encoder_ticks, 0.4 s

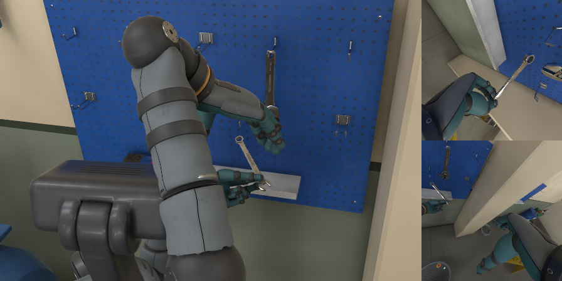R joints 168 -4 -90 45 -56 115 -123, 260 54 453, 0 0 -100, 100 0 0, 96, tips 15 -12 123, 21 106 124, 4 106 125, -13 107 122, -28 104 102. L joints 21 24 33 130 46 -100 139, 470 312 147, 89 -45 8, -26 -37 89, 0, tips 15 -40 124, 23 -55 125, 6 -54 125, -10 -43 56, -22 -42 51. Torso joints 856. Camera -10 -442 842, 36 75 -54, 88 -47 -6
3963,1998,1019,2556,1410,3359,647,96,15,-12,123,21,106,124,4,106,125,-13,107,122,-28,104,102,2287,2316,2422,3529,2571,909,3632,0,15,-40,124,23,-55,125,6,-54,125,-10,-43,56,-22,-42,51,856

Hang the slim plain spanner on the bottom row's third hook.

3963,2001,1019,2561,1410,3358,649,96,15,-12,123,21,106,124,4,106,125,-13,107,122,-28,104,102,2302,2478,2453,3443,2745,901,3576,0,16,-57,117,22,-45,121,6,-46,120,-10,-43,56,-22,-42,51,856
